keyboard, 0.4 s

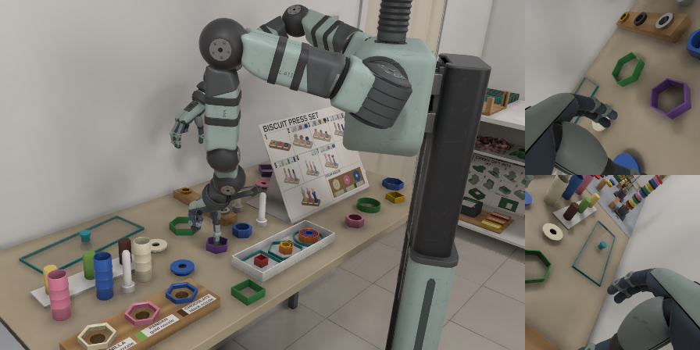R -188 476 1404, 0 100 -1, -77 0 -64, 65, tips 13 0 105, 20 78 105, 5 78 105, -8 34 56. L -104 591 1076, 1 100 0, 69 -1 -73, 66, tips 13 0 105, 20 -79 105, 5 -79 105, -8 -34 55. Base. Camera 681, 2 38 93, 100 -5 0

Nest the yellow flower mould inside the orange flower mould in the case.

R> d56 f10 w73 e3 L> x1
